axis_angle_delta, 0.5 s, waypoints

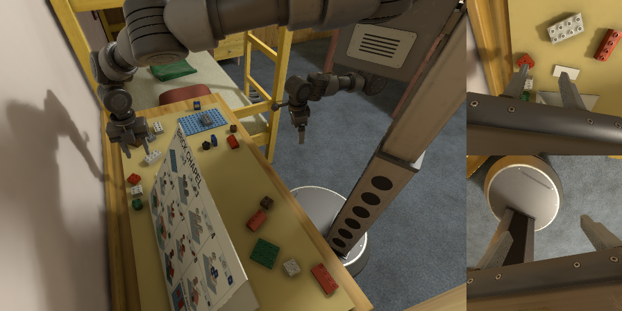R 231 16 21, -11 -14 -98, 67 -74 3, 110. L 561 535 112, -2 1 -100, -60 -80 0, 49. Base. Camera -30 773 665, 43 -54 -72, -79 -61 -1

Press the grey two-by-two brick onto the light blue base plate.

right position: 0.0 0.0 0.0
left position: -8.2 8.9 0.0; rotation: 0.03 0.03 -1.00 3.4
base: 0.0 0.0 0.0
